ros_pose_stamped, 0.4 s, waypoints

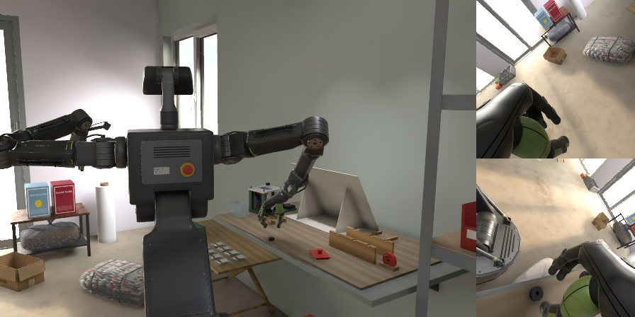R 108 -413 77, 1 -1 -100, 45 89 -1, 38, tips 15 20 124, 24 73 125, 6 73 125, -10 40 66, -22 39 59. L 328 329 309, 1 0 -100, -94 -34 -1, 9, tips 15 -29 124, 15 -64 125, 7 -44 74, -10 -40 66, -22 -39 60. Base. Camera -1391 128 571, 96 -25 -14, -26 -97 0
right_pose: {position: {x: 0.1082, y: -0.4126, z: 0.0771}, orientation: {x: 0.230, y: 0.973, z: -0.006, w: 0.004}}
right_gripper: {position: 0.0380}
right_thumb: {thumb_x: 0.0145, thumb_y: 0.0203, thumb_z: 0.1244}
right_index: {index_x: 0.0240, index_y: 0.0734, index_z: 0.1255}
right_middle: {middle_x: 0.0064, middle_y: 0.0732, middle_z: 0.1250}
right_ring: {ring_x: -0.0098, ring_y: 0.0404, ring_z: 0.0658}
right_little: {little_x: -0.0216, little_y: 0.0391, little_z: 0.0593}
left_pose: {position: {x: 0.3278, y: 0.3286, z: 0.3095}, orientation: {x: -0.817, y: 0.576, z: -0.001, w: 0.004}}
left_gripper: {position: 0.0095}
left_thumb: {thumb_x: 0.0151, thumb_y: -0.0295, thumb_z: 0.1242}
left_index: {index_x: 0.0154, index_y: -0.0641, index_z: 0.1254}
left_middle: {middle_x: 0.0066, middle_y: -0.0439, middle_z: 0.0743}
left_ring: {ring_x: -0.0102, ring_y: -0.0400, ring_z: 0.0656}
left_little: {little_x: -0.0217, little_y: -0.0389, little_z: 0.0595}
base: {forward: 0.0000, left: 0.0000, turn_left: 0.000}

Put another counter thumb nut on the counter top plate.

right_pose: {position: {x: 0.1078, y: -0.4118, z: 0.0247}, orientation: {x: 0.230, y: 0.973, z: -0.006, w: 0.004}}
right_gripper: {position: 0.0381}
right_thumb: {thumb_x: 0.0146, thumb_y: 0.0202, thumb_z: 0.1244}
right_middle: {middle_x: 0.0064, middle_y: 0.0729, middle_z: 0.1252}
right_ring: {ring_x: -0.0099, ring_y: 0.0404, ring_z: 0.0660}
right_little: {little_x: -0.0211, little_y: 0.0397, little_z: 0.0586}
left_pose: {position: {x: 0.3280, y: 0.3281, z: 0.3096}, orientation: {x: -0.817, y: 0.576, z: -0.001, w: 0.004}}
left_gripper: {position: 0.0092}
left_thumb: {thumb_x: 0.0150, thumb_y: -0.0297, thumb_z: 0.1241}
left_index: {index_x: 0.0154, index_y: -0.0638, index_z: 0.1253}
left_middle: {middle_x: 0.0066, middle_y: -0.0439, middle_z: 0.0744}
left_ring: {ring_x: -0.0102, ring_y: -0.0399, ring_z: 0.0657}
left_little: {little_x: -0.0217, little_y: -0.0397, little_z: 0.0587}
base: {forward: 0.0001, left: -0.0001, turn_left: 0.000}
